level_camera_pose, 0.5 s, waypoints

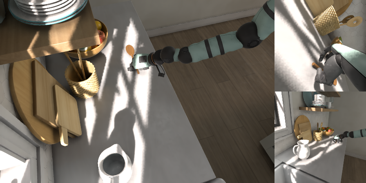R -1 846 690, -15 90 40, -99 -13 -7, 11, tips 16 28 108, 22 65 110, 5 44 74, -11 40 66, -27 37 59. Base. Camera 860, 0 84 54, 100 0 0
R500711423485590540401487493011t500500500i500500500m500500500r500500500l500500500 B500500500

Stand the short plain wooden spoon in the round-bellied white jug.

R499715424485590540401487493009t500501500i500498500
